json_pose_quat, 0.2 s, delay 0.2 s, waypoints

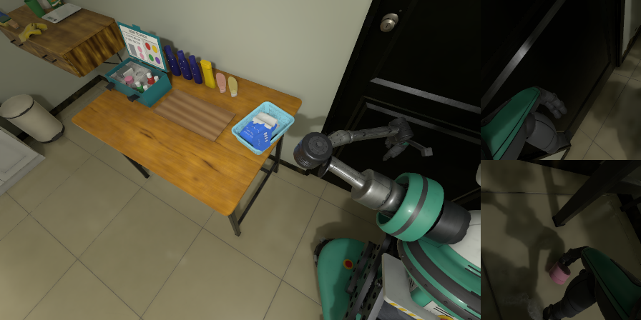R 228 -334 49, -21 19 -96, 50 -82 -28, 86, tips 15 -3 125, 24 97 125, 7 100 125, -10 40 66, -22 39 59. L 451 237 700, -16 5 -99, -89 43 16, 29, tips 15 -24 124, 24 -69 126, 7 -68 125, -10 -40 66, -21 -39 60. Base. Camera -263 464 1528, 41 32 -86, 52 -85 -7
{"right": {"position": [0.228, -0.334, 0.049], "rotation": [0.124, -0.951, -0.275, 0.073], "gripper": 0.086, "thumb": [0.015, -0.003, 0.125], "index": [0.024, 0.097, 0.125], "middle": [0.007, 0.100, 0.125], "ring": [-0.010, 0.040, 0.066], "little": [-0.022, 0.039, 0.059]}, "left": {"position": [0.451, 0.237, 0.700], "rotation": [0.054, 0.532, -0.843, -0.061], "gripper": 0.029, "thumb": [0.015, -0.024, 0.124], "index": [0.024, -0.069, 0.126], "middle": [0.007, -0.068, 0.125], "ring": [-0.010, -0.040, 0.066], "little": [-0.021, -0.039, 0.060]}, "base": [0.000, 0.000, 0.000]}

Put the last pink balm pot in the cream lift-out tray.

{"right": {"position": [0.232, -0.340, 0.040], "rotation": [0.124, -0.950, -0.278, 0.073], "middle": [0.007, 0.098, 0.125], "little": [-0.021, 0.039, 0.059]}, "left": {"rotation": [0.051, 0.533, -0.843, -0.059], "gripper": 0.028, "thumb": [0.015, -0.024, 0.123]}, "base": [-0.001, 0.001, 0.000]}
